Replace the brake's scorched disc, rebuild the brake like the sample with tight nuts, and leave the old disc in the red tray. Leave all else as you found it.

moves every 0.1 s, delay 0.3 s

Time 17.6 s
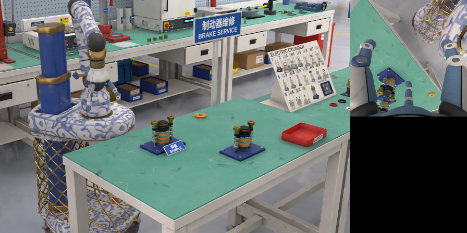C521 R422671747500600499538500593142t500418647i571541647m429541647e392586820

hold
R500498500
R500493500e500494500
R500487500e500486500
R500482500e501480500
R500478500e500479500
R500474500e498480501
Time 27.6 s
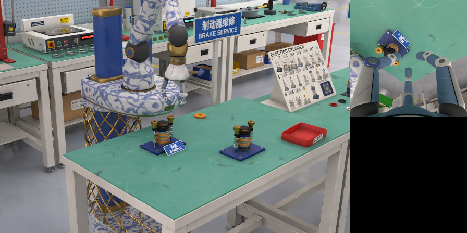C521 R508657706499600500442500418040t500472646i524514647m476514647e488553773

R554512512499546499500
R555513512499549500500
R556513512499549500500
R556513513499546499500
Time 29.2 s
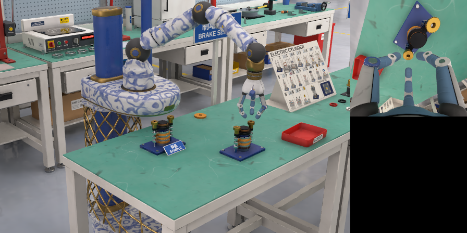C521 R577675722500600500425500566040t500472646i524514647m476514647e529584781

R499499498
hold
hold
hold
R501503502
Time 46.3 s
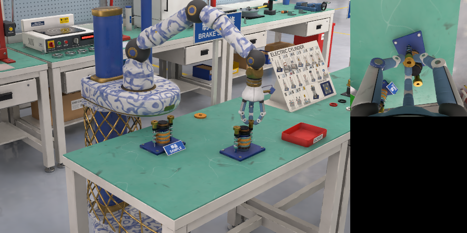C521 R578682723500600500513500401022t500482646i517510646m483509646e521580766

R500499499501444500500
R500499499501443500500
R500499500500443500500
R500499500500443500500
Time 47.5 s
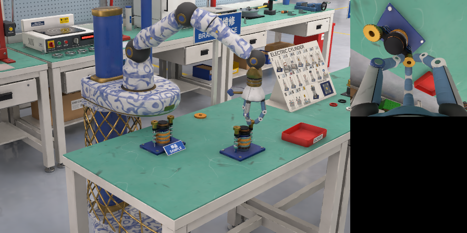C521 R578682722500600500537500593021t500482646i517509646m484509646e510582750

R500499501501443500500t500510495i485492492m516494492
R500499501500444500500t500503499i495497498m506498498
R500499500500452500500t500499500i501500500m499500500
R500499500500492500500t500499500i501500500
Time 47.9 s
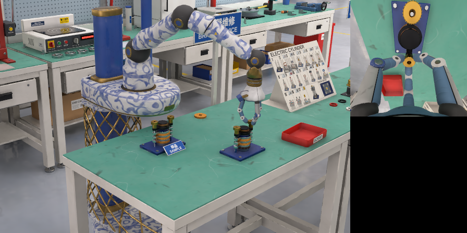C521 R578682722500600500452500588022t500482646i517510646m484509646e507584744

R499500500500534500500t500498500i501500500m499501500
R499500500500553500500t500498500i502501500m499501500
R500500500500557500500t500495500i503503500m496502500
R500500500499558500500
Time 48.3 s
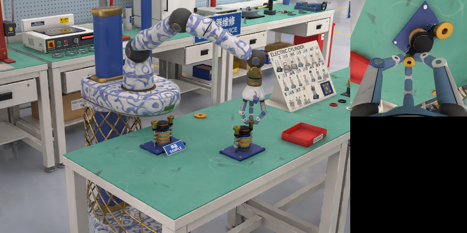C521 R578682722500600500425500566026t500480646i519510647m482511647e507584743

R500499500499558500500
R500499500500558500500
R499500500500557500500t500499500
R499500500500556500500e509495516
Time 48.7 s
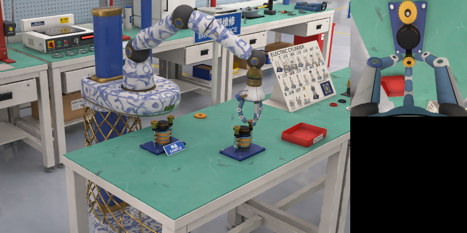C521 R578682722500600500502500600034t500475646i522513647m479512647e510582749

R499499500500557500500
R500499500499557500500
R500500500499556501500
R500500501500557500500
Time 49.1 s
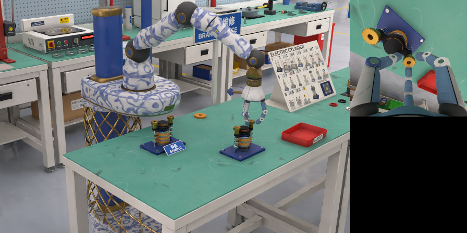C521 R578682722500600500578499562036t500474646i522513647m478513647e514580755

R500500501500557500500
R499499500500556500500
R500500500500557500500
R500500500500557500500
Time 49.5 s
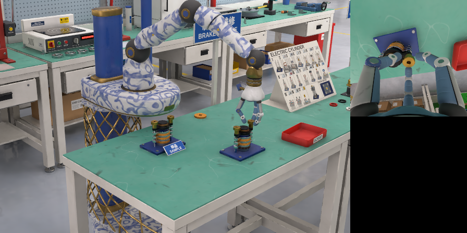C521 R578682722500600500598500480036t500474646i522513647m478513647e517579761

R500500501499556500500
R500500501499557500500
R500500500500558500500
R500500500500557500500
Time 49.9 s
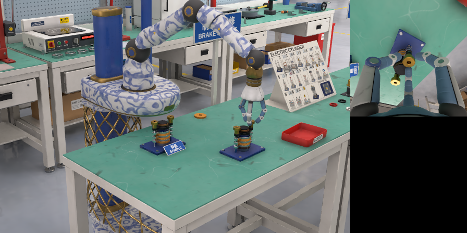C521 R578682722500600500547500412036t500474646i522513647m478513647e521580766

R500500500500557501500
R500500500500556501500
R501499500499557500500
R500500500499557500500
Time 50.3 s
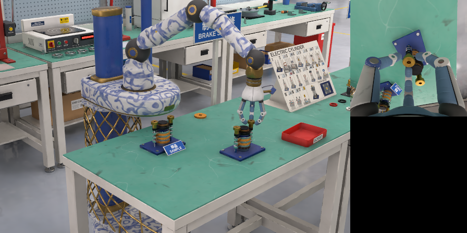C521 R578682723500600500462500408036t500474646i522513647m478513647e524581771

R500500500500557500500t500503500i497498500m503498500
R500500499500557500500t500505500i495497500m505497500
R500500500499556501500
R500500500499558501500t500505500i495497500m505497500
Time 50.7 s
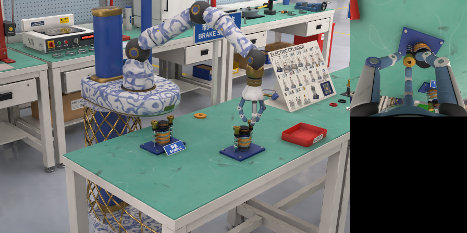C521 R578682723500600500405500470036t500474646i522513647m478513647e528584776

R500499500500553500500t500505500i497499499m501499499
R500500500500532500500t500505500i499500499
R500500500500511500500t500503498i493497497m506496497
Rt500508496i486493494m514492494
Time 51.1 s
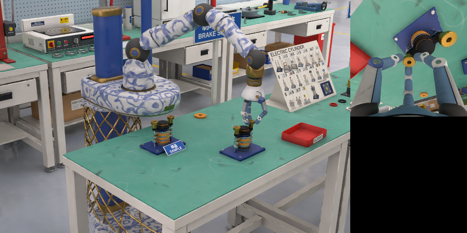C521 R578682722500600500415500553025t500480647i519510647m482510647e531587781

Rt500513493i479489489m520488490
Rt500514493i478489488m520488489
hold
R500499500500487500500m519489489
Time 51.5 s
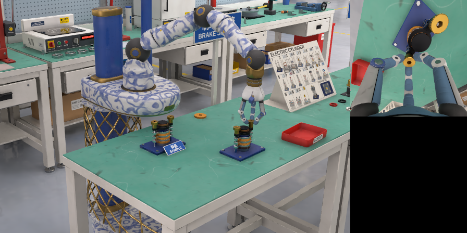C521 R578682722500600500427500569022t500481646i518509647m484510646e531587781

R500499500500464500500
R500499500500448500500
R500499500500443499500
R500499500500442499500e493493492
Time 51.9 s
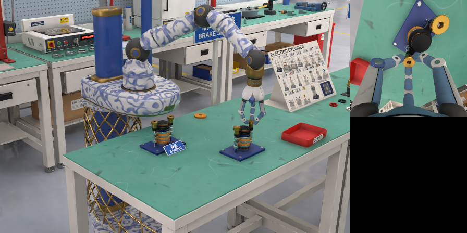C521 R578682722500600500417500556021t500482646i517510647m484508646e530586780

R500499500500443500500
R500499501500443500500i481488489m521492489
R500499501501444500500
R500499500501443500500
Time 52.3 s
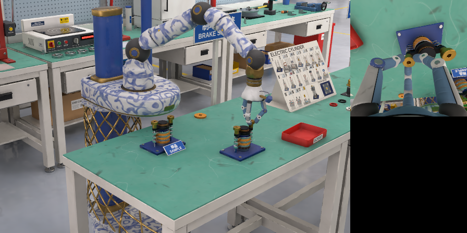C521 R578682722500600500404500473021t500482646i516510647m483508646e527583776

R500499500501443499500
R499499500501443499500
R499499500500442500500
R500499500500442500500
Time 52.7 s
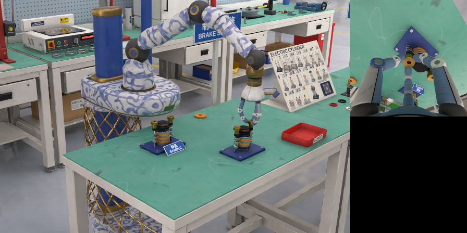C521 R578682722500600500459500409021t500482646i516510647m483509647e524581770

R500499500501442500500
R500499500501444500500
R500499500501443500500
R500499500501443500500
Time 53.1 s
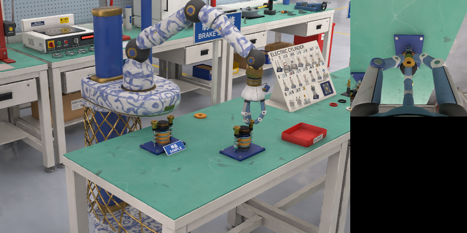C521 R578682722500600500544500410021t500482646i516510647m483509647e520580765

R500499500500443500500i481488489m522492489
R500499500500442500500
R500499500501444500500
R500499500501443500500
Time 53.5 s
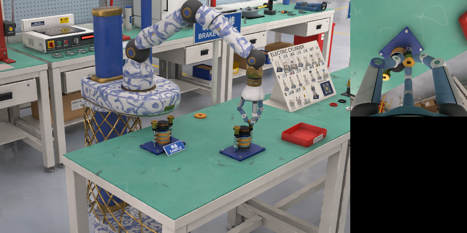C521 R578682722500600500597500477021t500482646i516510647m483509646e516579759

R500499500501442500500
R500499500500443500500
R500499500500444500500
R500499500501444500500
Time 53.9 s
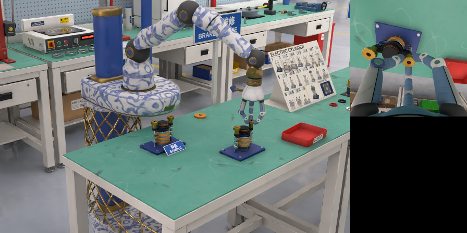C521 R578681722500600500580500560021t500482646i517509647m484509647e513580753

R500499500501443500500
R500499500500442500500
R500499500500442500500
R500499500500443500500t500507497i490494495m511495495
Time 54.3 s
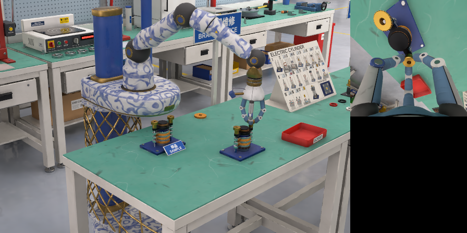C521 R578681722500600501506499600021t500482646i517509647m484509647e509582748

R500499500500443500500t500499500i499500500m500499500
R500499500500467500500i501500500m499500500
R500500500500512500500t500498500i501500500m499501500
R500500500500541500500t500498500i502500500
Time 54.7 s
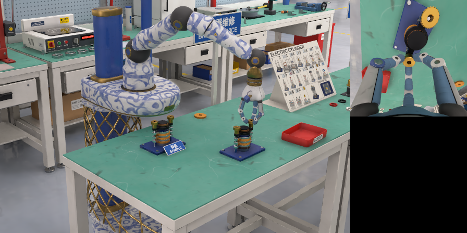C521 R578681722500600500426500567022t500482646i518510647m484510647e506585743

R500500500500550500500t500497500i502501500m499501500
R500500500500550500500t500495500i504503499m495503499
R499500500499550500500t500496500m496502499
R499499500499550500500t500504500i494498499m505497499
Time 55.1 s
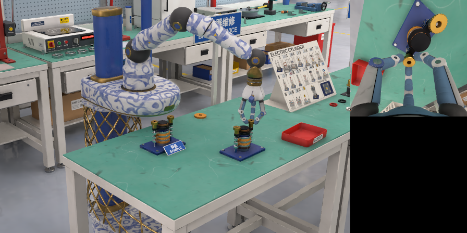C521 R578681722500600500442500582027t500479646i520510648m482511647e508584745

R500499500500550500500t500504500i495498500m504497500
R500500500500550500500t500504500
R499500500499550500500t500504500i499500500m499500500
R499499500500538500500t500504500i500500499
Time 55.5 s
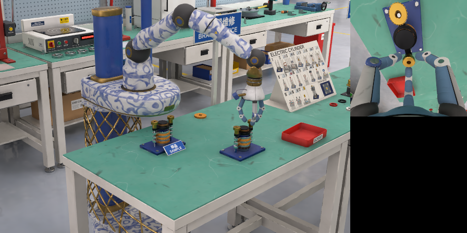C521 R578681722500600500515500599029t500478646i520511647m481511646e510581750

R500500500500518500500t500502499i496498498m504498498
R500500500500505500500t500507496i488493494m512493494
Rt500511494i481490491m518490491
Rt500509496i485493494m514492494
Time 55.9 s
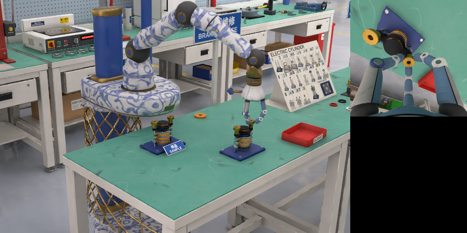C521 R578681722500600500571500571026t500481647i519511647m481511647e512580753

Rm513493494
Ri486494493
hold
R500499501
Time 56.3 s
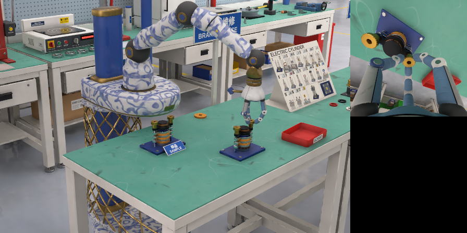C521 R578681722500600500572500570023t500481646i518509646m483509646e512580753

hold
hold
R500499501500476500500m514495494
R500499501500451500500
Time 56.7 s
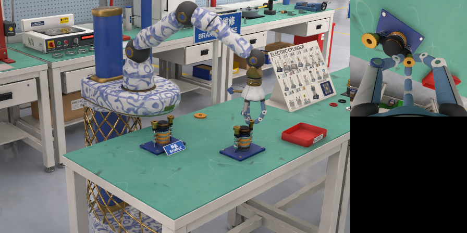C521 R578681722500600500572500570023t500481646i517509646m483509646e512580753

R501499500500443500500t500510496i487492494m516495493
R501498500500444500500t500512494i485491492m518494491
R501498501501443500500t500513494i483490491m519493490
R500498501501444500500i481490490m520491490
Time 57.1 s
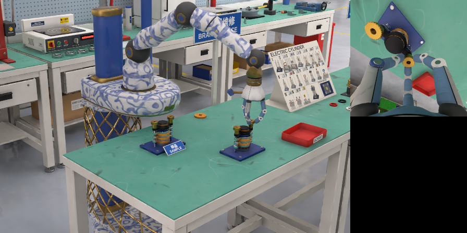C521 R578681722500600500532500595022t500481646i516510646m482508646e510581750

R500499501500443500500t500513494
R500499501500447500500
R500499500500467500500
R500499500500489500500
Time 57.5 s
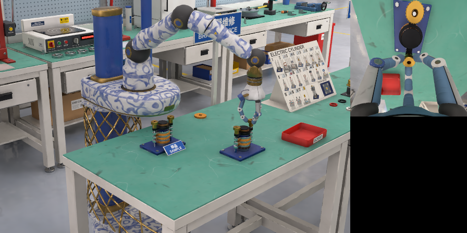C521 R578681723500600500448500586022t500482646i517510646m484509646e507584744

Rt500510495i484491492m517493491
Rt500508496i487492493m514495493
R500498500
R500493500
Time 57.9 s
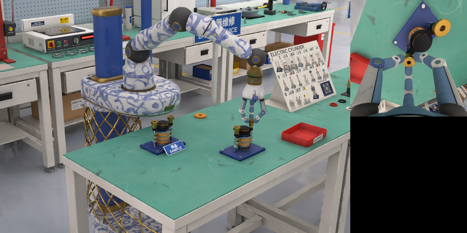C521 R578680723500600500419500558022t500482646i517510646m484509646e506585743

R500486501500502500500i486493493
R502480505500509500500
R505478511500520500500t500509496i485493493m515494493
R509484518500536500500t500511495i483492491m516492491
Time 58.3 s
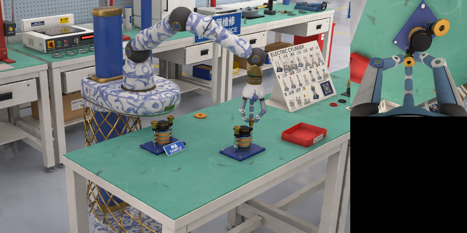C521 R578678723500600500419500559022t500481646i518509646m484510646e506583744

R513493523500549500500t500512494i482491490m518491490
R515498525500556500500t500513494i481490489m519491489
R514501525500558500500i481490490
R513506524500558500500
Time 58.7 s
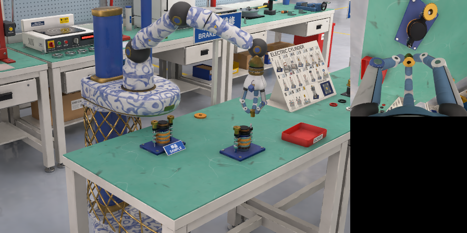C521 R581671729500600500450500586022t500481646i517510646m484509646e508579750

R512511523499558500500
R509518518499558500500
R506524512500557500500
R504527507500558500500
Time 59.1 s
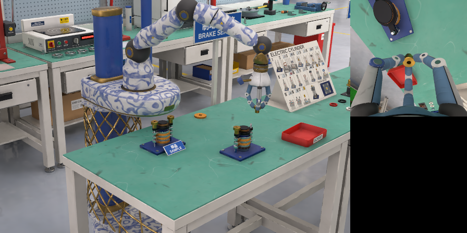C521 R587673740500600500535500594022t500482645i517510646m484509646e516578760

R502527504500558500500
R500527502500558500500e515510515
R500526500499557500500e514511515
R500526500499554500500
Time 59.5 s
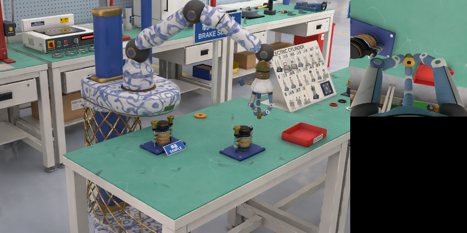C521 R590684745499600500595500532022t500482645i517510646m484509646e522582766

R500526500499549500500
R500526500500533499500
R499524500500517499500
R499517499500507500500
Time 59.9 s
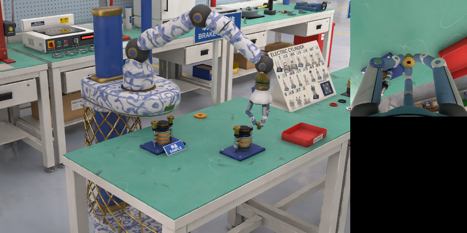C521 R590696745499600500587501450022t500482645i517510646m484509646e529588771

R500510500t500510496i484491492m517493491
R500505500t500508497i487493494m514495493
hold
hold
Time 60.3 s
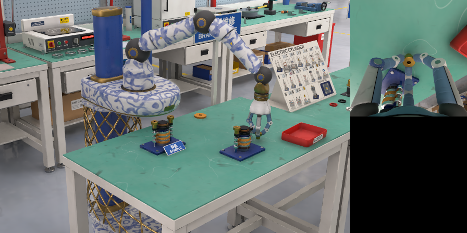C521 R590705745500600500572501430022t500482645i517510646m484509646e531593771

hold
hold
hold
R500500500
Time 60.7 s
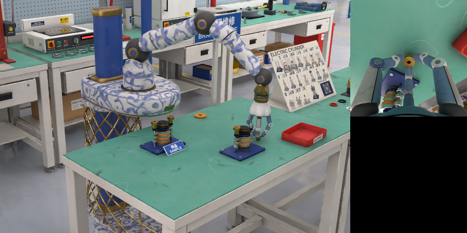C521 R590706745500600500572500431022t500481646i517509646m484510646e531593771

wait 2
Rt500504498i493497497m507497497
Rt500500499i499500500m501500500
Rt500499500i501500500m499500500
Rt500499500i501501500m499501500
Rt500498500i502501499m499501499
Rt500497500i502501500m498502500
Rt500494500i505503500m495503500
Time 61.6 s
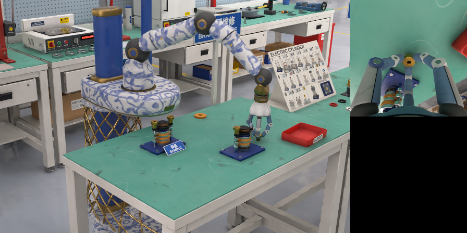C521 R590706745500600500572500431026t500479646i519510647m482510647e531593771

hold
Rm496502500
hold
R500496500
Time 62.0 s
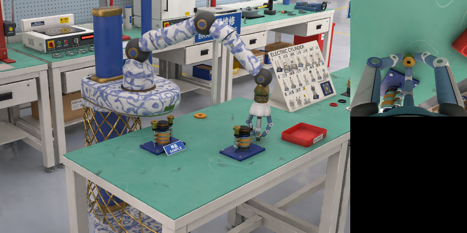C521 R590706745500600500572500431034t500475646i522512647m479512646e531593771

R500490500i500501500
R500482500500504500500t500499501
R500477500500510500500
R500474500500523500500
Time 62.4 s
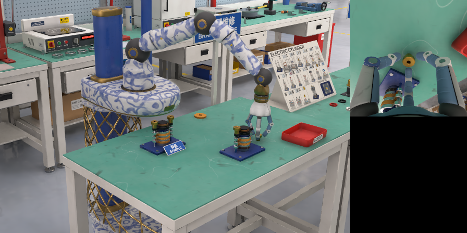C521 R590705745500600500572500431039t500473646i524513647m476514646e531592771

R500474500499539500500
R500473501499550500500
R500473500500555500500
R497472497500556501500
